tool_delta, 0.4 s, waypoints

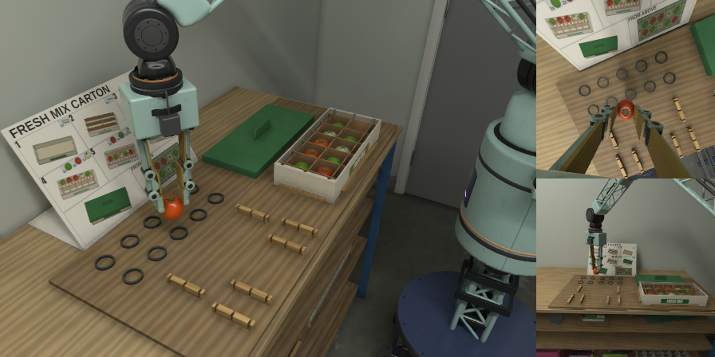R -196 549 713, -2 100 -1, 87 2 50, 39. Base. Camera 695, 0 58 82, 100 -1 0

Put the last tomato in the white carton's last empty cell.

R533637488497499448496 B500500500
